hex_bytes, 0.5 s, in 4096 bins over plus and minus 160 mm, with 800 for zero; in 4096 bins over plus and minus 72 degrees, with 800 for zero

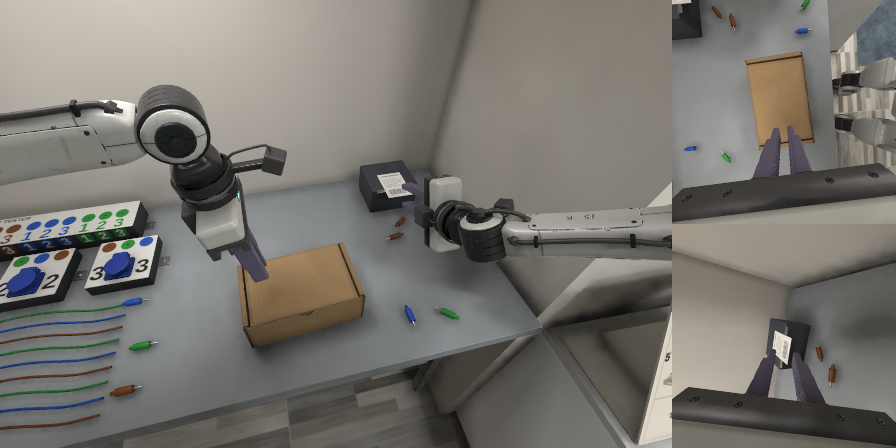R 162 445 518, -19 45 87, 10 89 -44, 30. L -125 406 294, 14 99 4, 29 0 -96, 14. Base. Camera 551, 0 72 70, 100 0 0

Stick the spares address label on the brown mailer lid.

7F882FA609287F6803FF1800800800800800800E4A800800800
